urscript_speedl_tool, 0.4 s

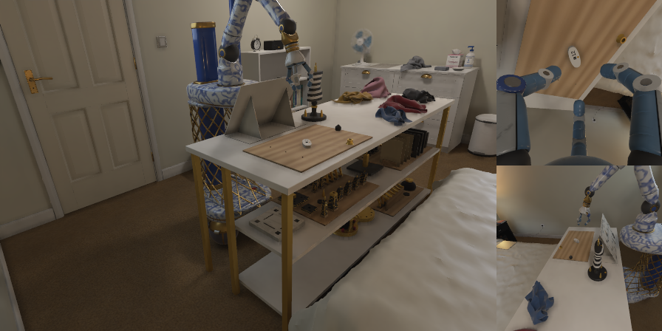R 221 237 1393, 20 95 -23, 64 -30 -71, 60, tips 0 -35 146, 34 19 147, -35 20 147. Base. Camera 1249, -2 40 92, 100 5 0

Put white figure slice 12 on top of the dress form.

speedl(in_tool([-0.044, 0.011, 0.252, -0.32, -0.44, 1.05]), a=5)
rq_move(146)
set_thumb([0.000, 0.000, 0.000])
set_index([0.000, 0.000, 0.000])
set_middle([0.000, 0.000, 0.000])
set_base([0.000, 0.000, 0.000])
